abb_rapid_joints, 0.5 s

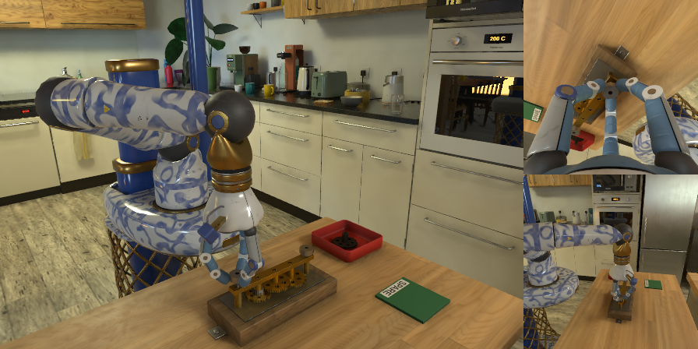R joints 71 66 91 101 -67 86 -152, 494 -147 946, 0 0 -100, -100 -3 0, 20, tips 0 -17 147, 15 9 147, -17 10 146. Torso joints 509. Base. Camera 932 -462 1288, -72 62 -31, 65 76 -2
MoveAbsJ [70.7,66.5,90.7,101.1,-66.7,86.3,-151.9], vmax, fine, tool0;
g_MoveTo 20.5;
Set_thumb [0.0,-17.4,146.6];
Set_index [15.1,8.9,146.9];
Set_middle [-17.0,10.1,146.0];
Set_torso [508.8];
Set_base [0.0,0.0,0.0];

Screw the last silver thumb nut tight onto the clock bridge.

MoveAbsJ [70.6,66.8,90.1,101.3,-67.2,85.7,-151.8], vmax, fine, tool0;
g_MoveTo 5.3;
Set_thumb [0.0,-10.5,143.6];
Set_index [7.1,2.9,142.8];
Set_middle [-9.9,6.0,143.0];
Set_base [0.0,0.1,0.0];
